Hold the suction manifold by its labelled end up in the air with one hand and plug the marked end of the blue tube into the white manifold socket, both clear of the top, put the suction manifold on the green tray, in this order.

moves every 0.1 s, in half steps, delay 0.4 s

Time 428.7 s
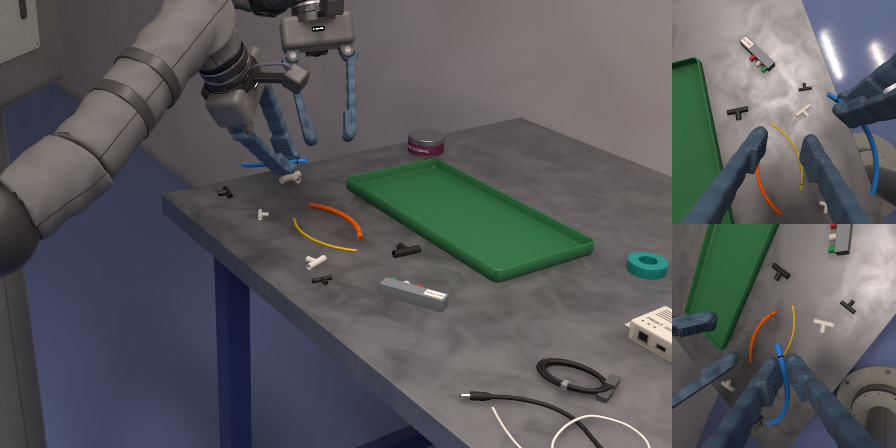C525 R486620537538583540477550417005e417604451 L503616550515590459401514494036e474582654

R473500484512534511500e482494483 L574558400542620450500
R484500490512534511500e491488486 L573564402544620454500
R492500496509532510500e499484490 L570568405545618458500
R497500499509528508500e502484493 L564568413544612462500
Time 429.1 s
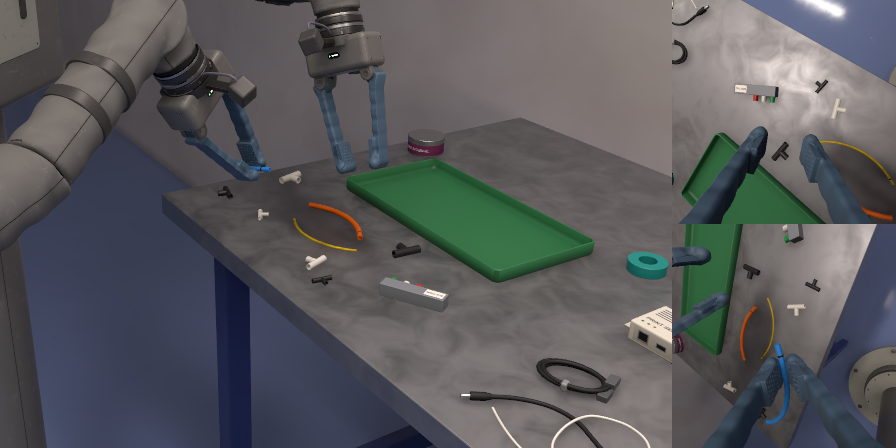C525 R474620530541584536457553427005e409605443 L516621533520593469433536565036e481572631

R499500498508522506500e502484493 L553566425542600467500
R500500500506516504500e500488494 L541560444535582472500
R500500500 L527554461527564479500
L515542476516544486500
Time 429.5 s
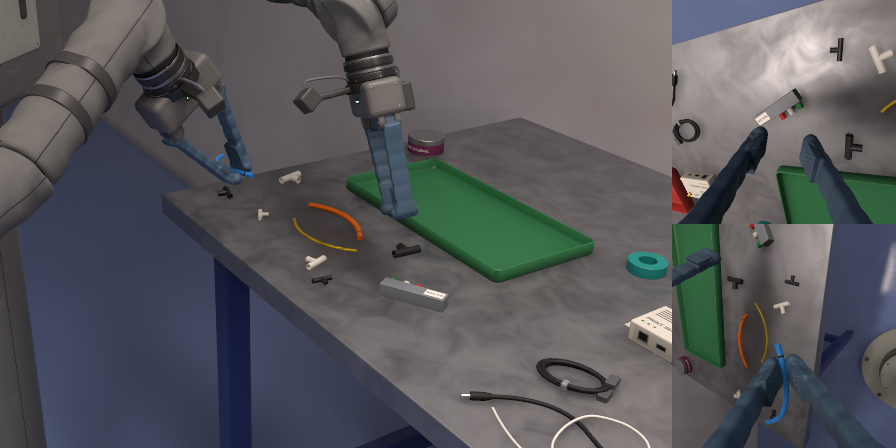C525 R472619529543584534441554440005e408603441 L527631518525594477496525597036e480568608

R500500500500502500500 L508532487510524492500
L503520495
hold
hold
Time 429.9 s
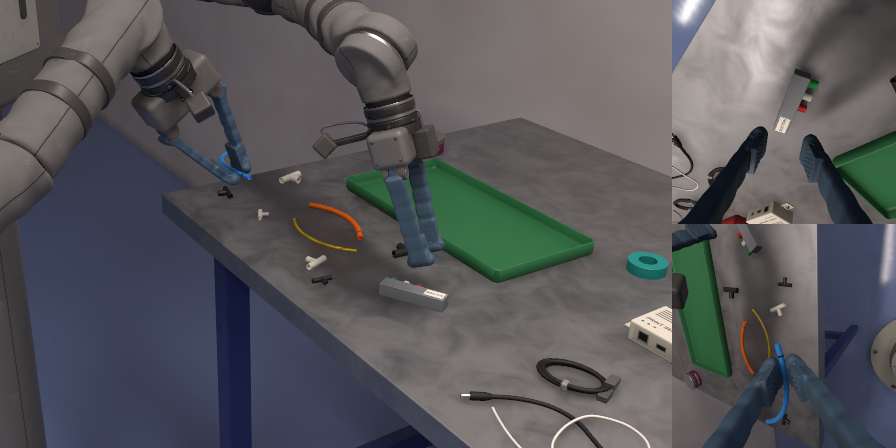C525 R472620528544584532435555447005e408601441 L534640509529594483541504591036e476570593

hold
hold
hold
hold
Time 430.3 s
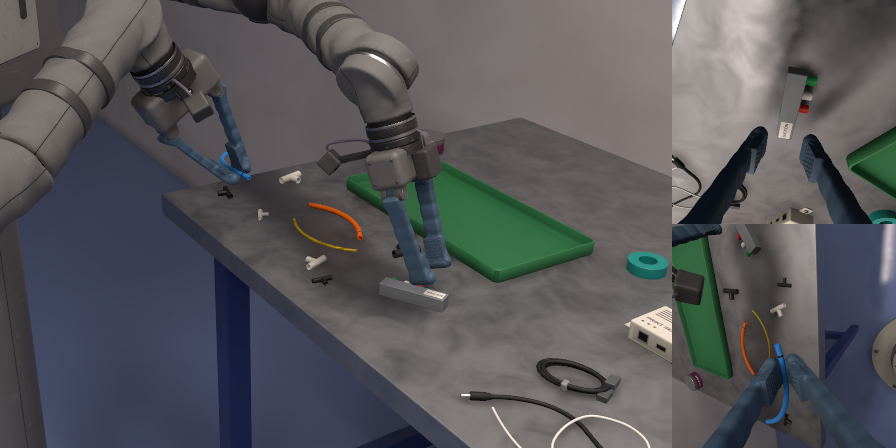C525 R472620528544584532435555447005e408601441 L534643508530594484548500588036e476571592

hold
hold
hold
hold
L500500500500502500500
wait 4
L504506499
L509514497
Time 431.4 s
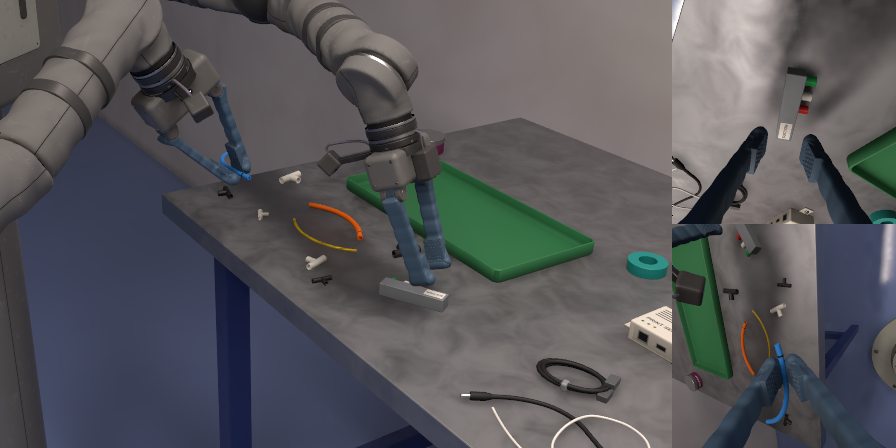C525 R472620528544584532435555447005e408601441 L534644508530594484548500587036e476571592

L511528496
L511540496
L508544497
L506540498
L502530499
L501520497
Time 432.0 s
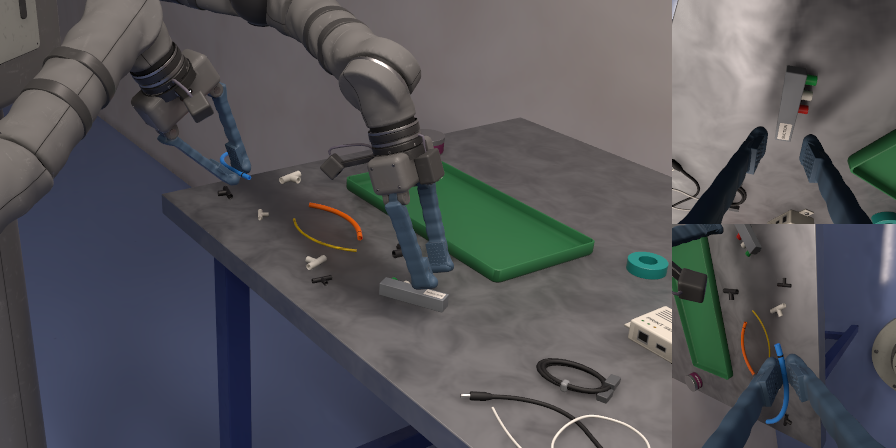C525 R472620528544584532435555447005e408601441 L536646508530594484548500588036e475574590

hold
L500504500
hold
hold
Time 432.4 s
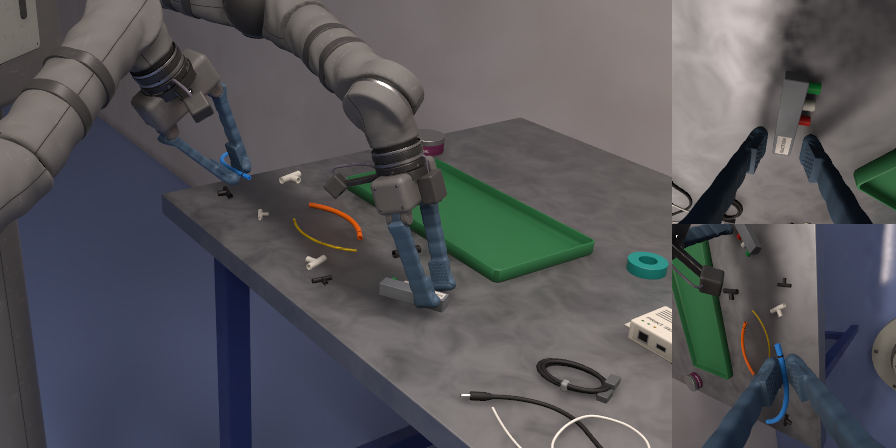C525 R472620528544584532435555447005e408601441 L536652508530594484548500587036e474576588

L500500500
hold
L500500500500498500464
hold
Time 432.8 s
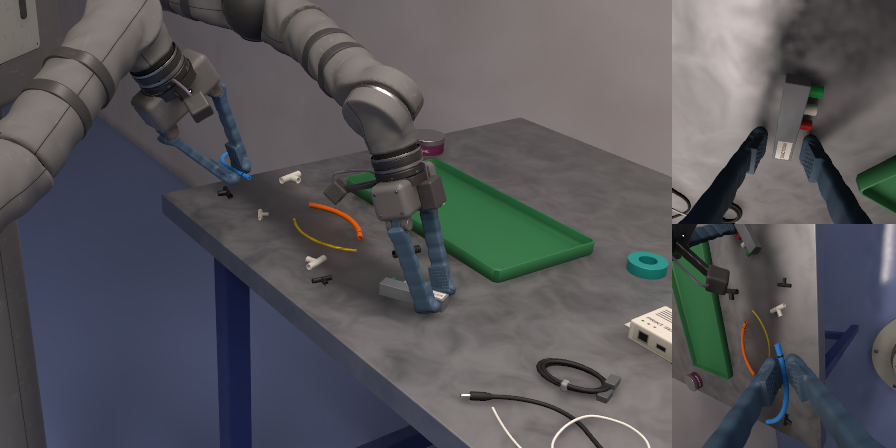C525 R472620528544584532435555447005e408601441 L536653507530594484548500587036e474577588

hold
hold
hold
hold
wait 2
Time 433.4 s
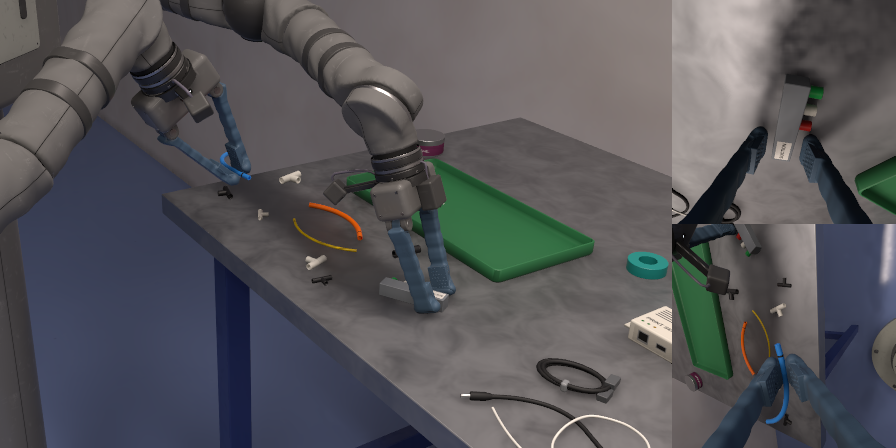C525 R472620528544584532435555447005e408601441 L536653508530594484548500588036e474577588

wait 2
L500478500
L498454501499498503500
R505500503 L494424506493490511500
R512500504 L486406515486476521500
R528502514 L474400530478454541500e520460548
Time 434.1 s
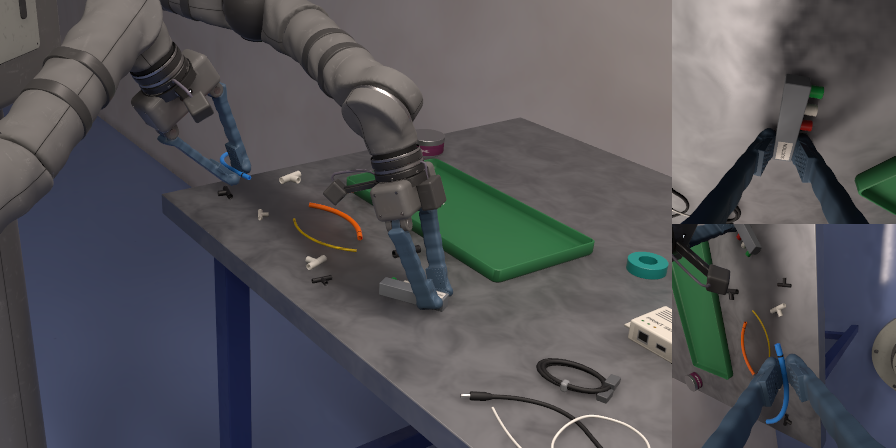C525 R472620528544584532435555447005e408601441 L536653507530594484548500588018e474577588

R543502522 L461406542473434558500
R556504528e540484525 L452430552473420572500
R565504531e545478527 L447458557478416579500
R570504532e546480531 L444480561483414583500
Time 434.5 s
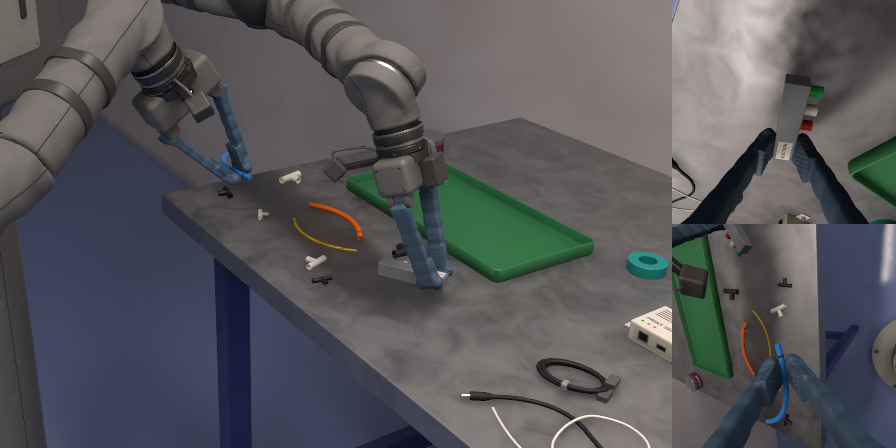C525 R473620529544584532435555447005e409601442 L535642509526595482541506591018e476570593

R572504533 L444492561490414585500
R571504531e542490537 L445496558499416585500
R572504527e539478529 L451498554504422583500
R573504510e530476522 L461498542509438571500
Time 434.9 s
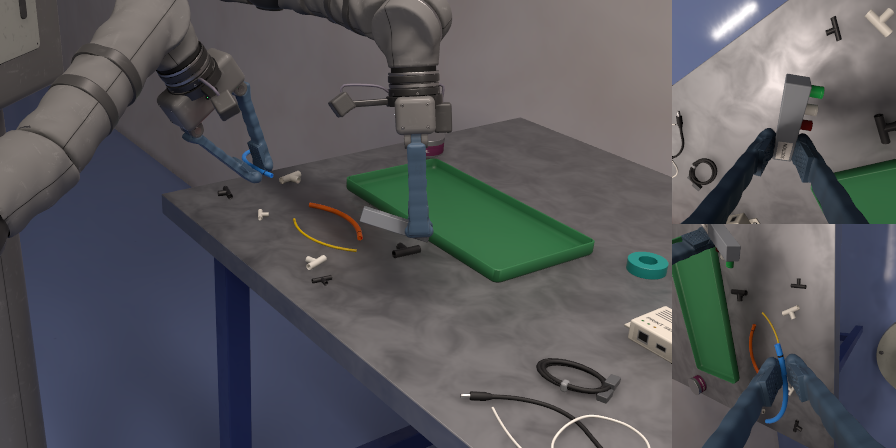C525 R481620533544584532435554447005e416599446 L528631516500596473495527596018e479569602

R568502496e521480514 L472498530509456554500
R556502486 L482498516506474532500
R541500482
R525500486 L497500503
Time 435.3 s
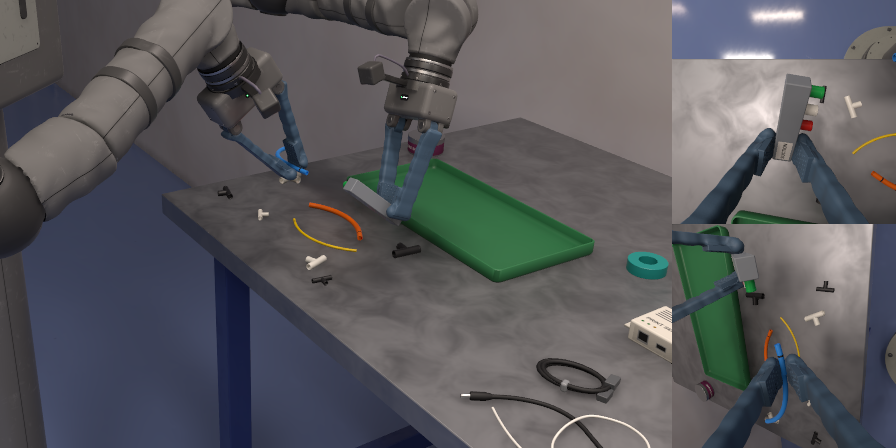C525 R492621538544584532435554447005e423596452 L520630525472589465443514581018e480573608

hold
hold
hold
hold
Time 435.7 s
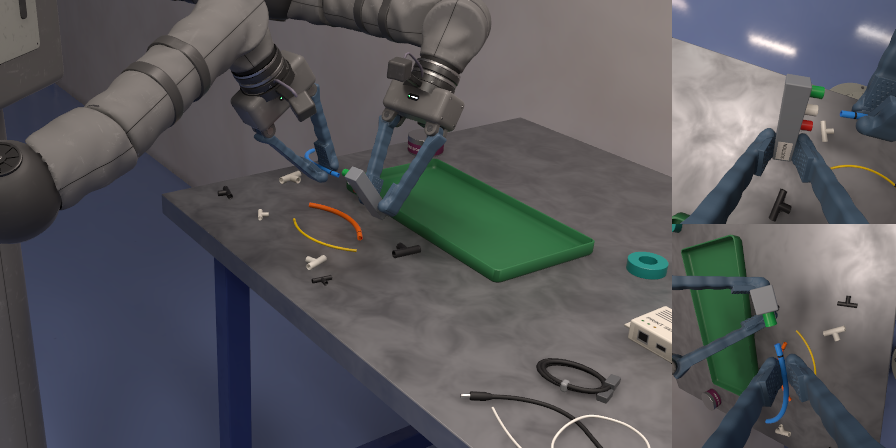C525 R501621536544584532435554447005e424594453 L517630528461584462430500572018e480574608

R502500493503502501500
R505500490505504503500
R508500487
R507500489503502503500
R506500494
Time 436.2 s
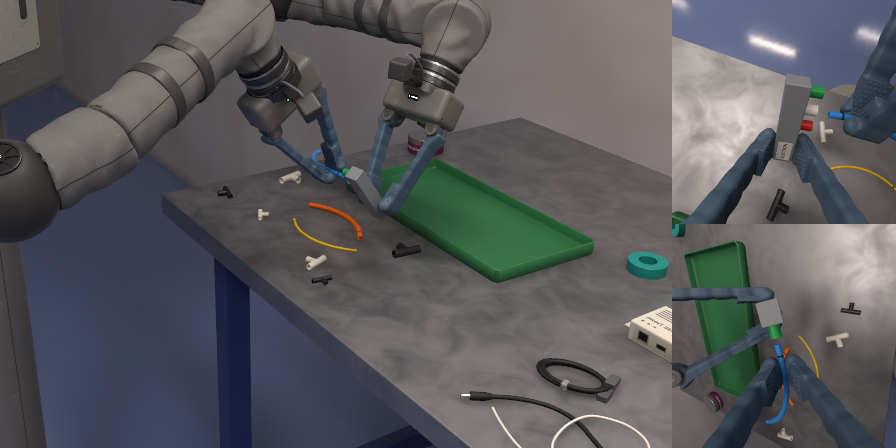C525 R502621535544584532435555447005e424594453 L517630528461584462430500572018e480574608

R504500494
R506500494
R506500494
R510500491
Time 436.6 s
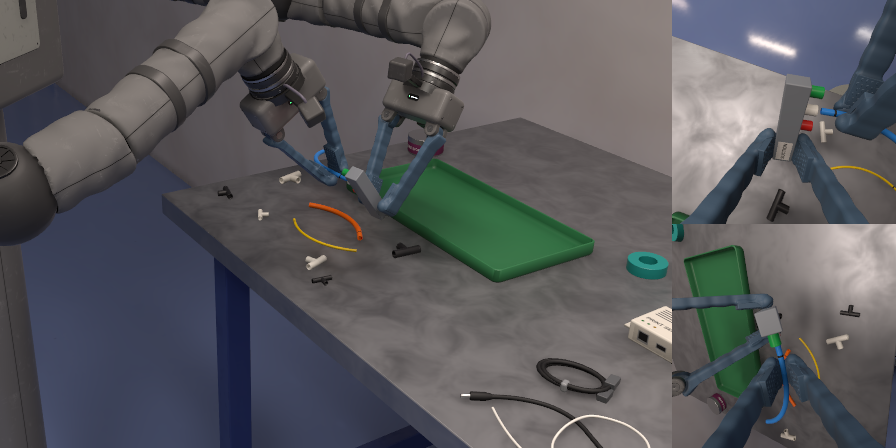C525 R503621534544584533433555450005e424595452 L517630528461584462430500572018e480574608

R511500488500500500500
R512500485
R512500485
R512500485500500500500
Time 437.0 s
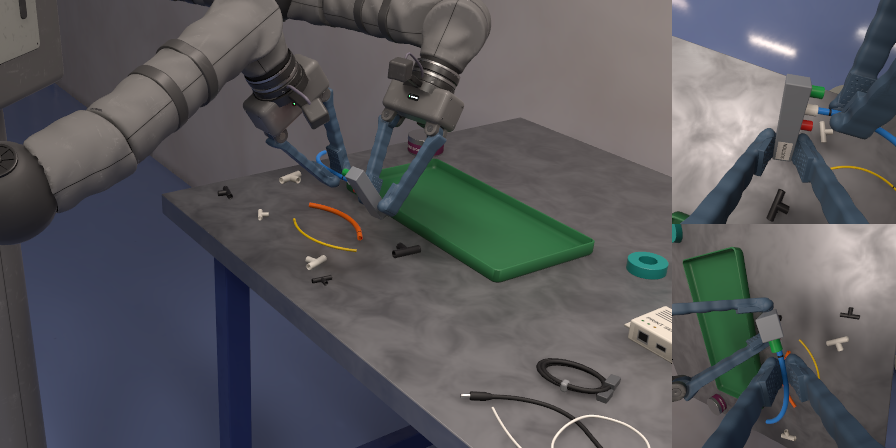C525 R504621533543584534433555450005e424595452 L517630528461584462430500571018e480574608

R512500485500500500500
R512500485501498502500
R510498486503496501500
R511498488503498503500 L497498503498504501500
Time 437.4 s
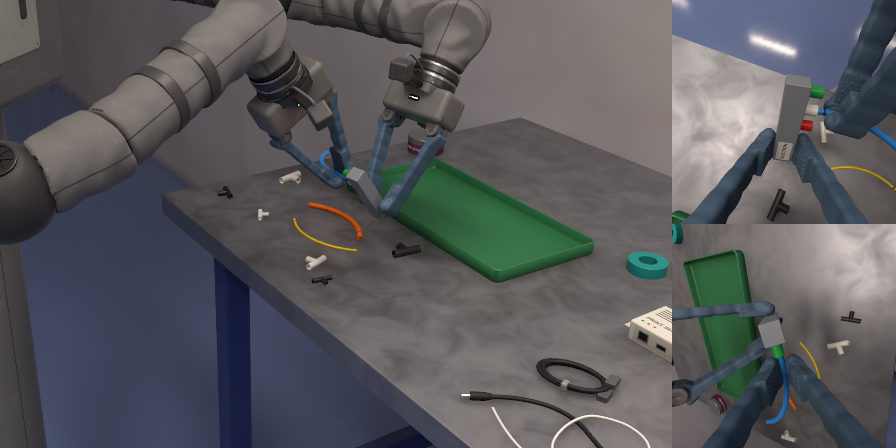C525 R505621532543584534433554449005e424594452 L517630528461584462429499571018e480574608

R508498491503500503500
R508500493500506500500 L497500503
R510500492497508497500
R510502491496508493500
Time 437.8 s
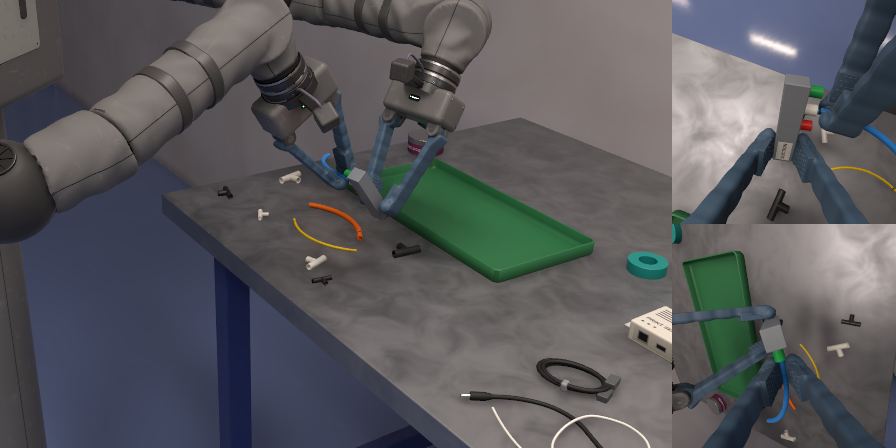C525 R506621531541584535433554449005e424594452 L517630528461584462429499571018e480574608

R510502491493504492500
R509502489496500495500
R507500489499496498500
R504500494500498500500
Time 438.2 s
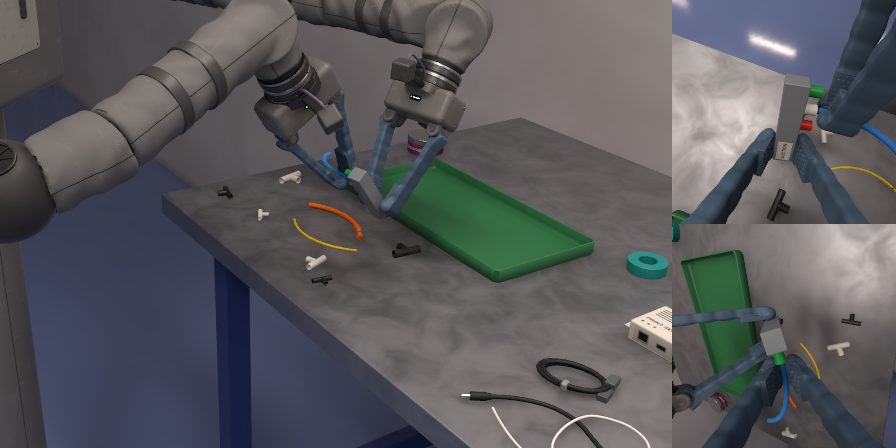C525 R506621531541584536432554450005e424594452 L517630528461584463429499571019e480574607

R499500498500502500500
R495500504
R494500506
R494500506500504500500
